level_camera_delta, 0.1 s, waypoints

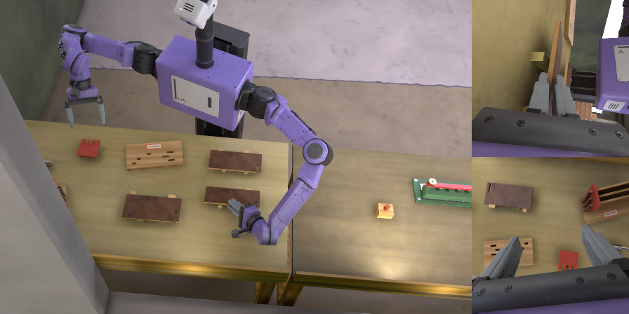R -443 1355 1037, 9 85 -51, -97 -4 -23, 94. L 79 1623 869, -59 34 74, 3 -90 43, 12. Base. Camera 1666, 5 83 56, 100 -6 0

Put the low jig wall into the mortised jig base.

R500500499500500500500 L501498500495499500488 B500500499
